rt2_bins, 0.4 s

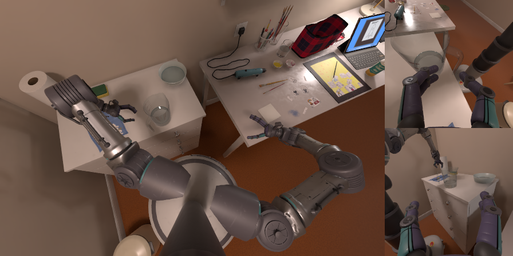R 339 -126 983, -10 99 -7, 99 10 -2, 83, tips 0 -50 96, 8 49 97, -8 49 97. L 210 367 975, 26 -79 -55, -94 -34 4, 29, tips 0 21 96, 8 -20 96, -8 -20 97. Camera 32 20 1572, 34 13 -93, 36 -93 0

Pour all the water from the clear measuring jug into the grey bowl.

0 128 128 128 128 128 128 0 128 128 128 128 128 128 128 128 128 122 126 103 122 119 75 165 128 128 128 128 128 128 128 128 128
